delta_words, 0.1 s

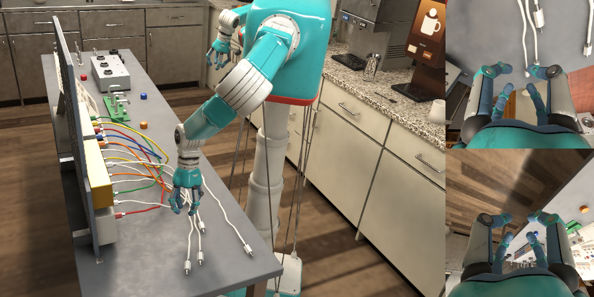R 14 637 1752, -19 97 14, -97 -17 -15, 38, tips 0 -25 123, 26 0 123, 0 26 123, -26 0 123. L -57 757 899, -2 97 -25, 79 17 59, 37, tips 0 25 123, 25 0 123, 0 -25 123, -26 0 123. Base. Camera 881, 3 52 85, 100 -6 0

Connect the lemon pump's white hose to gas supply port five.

R down 1 close 1t500500500i500500500m500500500r500500500 L right 26 down 25 near 32 ccw 5t500500500i501500500m500500500r499500500 B500500500
